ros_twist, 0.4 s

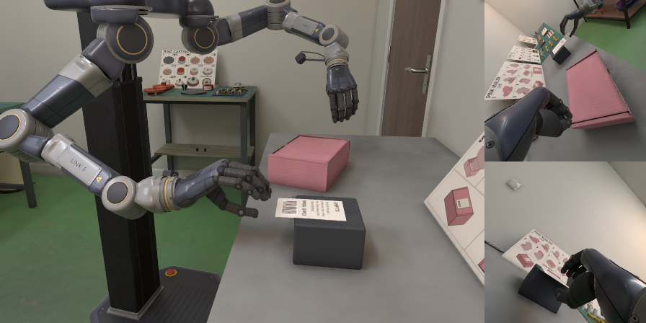R 435 -392 884, 87 12 -47, 47 6 88, 31, tips 15 24 124, 21 70 125, 4 70 126, -12 71 122, -27 73 109. L 535 103 938, 14 2 -99, -14 99 0, 0, tips 15 -42 124, 21 -52 126, 4 -50 125, -13 -51 122, -28 -53 109. Base. Camera 587 -973 1158, -28 91 -32, 96 29 -1

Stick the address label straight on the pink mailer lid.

right_twist: {linear: {x: 0.042, y: 0.007, z: -0.015}, angular: {x: 0.00, y: 0.00, z: 0.01}}
right_gripper: {position: 0.024}
right_thumb: {thumb_x: 0.000, thumb_y: 0.013, thumb_z: -0.001}
right_index: {index_x: 0.000, index_y: -0.005, index_z: 0.000}
right_middle: {middle_x: 0.000, middle_y: -0.008, middle_z: -0.002}
right_ring: {ring_x: 0.000, ring_y: -0.011, ring_z: 0.000}
right_little: {little_x: 0.000, little_y: -0.009, little_z: 0.000}
left_twist: {linear: {x: 0.000, y: 0.000, z: 0.000}, angular: {x: 0.00, y: 0.00, z: 0.00}}
left_gripper: {position: 0.000}
left_thumb: {thumb_x: 0.000, thumb_y: 0.000, thumb_z: 0.000}
left_index: {index_x: 0.000, index_y: 0.000, index_z: 0.000}
left_middle: {middle_x: 0.000, middle_y: 0.000, middle_z: 0.000}
left_ring: {ring_x: 0.000, ring_y: 0.000, ring_z: 0.000}
left_little: {little_x: 0.000, little_y: 0.000, little_z: 0.000}
cmd_vel: {linear: {x: 0.000, y: 0.000}, angular: {z: 0.000}}
